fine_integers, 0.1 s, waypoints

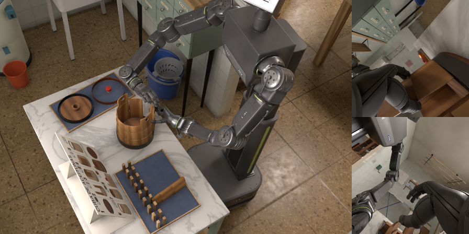R 457 -73 249, -25 75 -61, -15 60 79, 38, tips 14 13 104, 20 64 105, 5 64 105, -8 35 53, -18 34 49. L 462 -101 119, 96 -28 -5, 28 96 -1, 54, tips 10 -9 104, 21 -77 105, 6 -76 105, -8 -34 48, -18 -35 43. Base. Camera 836 906 1637, -26 -52 -82, -92 38 6
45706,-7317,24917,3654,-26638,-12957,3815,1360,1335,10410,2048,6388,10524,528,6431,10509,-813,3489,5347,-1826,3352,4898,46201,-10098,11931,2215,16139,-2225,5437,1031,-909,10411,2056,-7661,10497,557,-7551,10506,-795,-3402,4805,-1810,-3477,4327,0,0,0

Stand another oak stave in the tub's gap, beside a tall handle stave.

45589,-8134,25717,7007,-27684,-11709,5081,1534,469,10338,2099,6431,10523,564,6393,10509,-813,3488,5421,-1794,3364,4762,46228,-10011,11961,2242,16114,-2331,3975,1560,-2993,10099,1911,-6273,10503,525,-6132,10297,-803,-3357,4836,-1776,-3440,4344,11,-26,-1
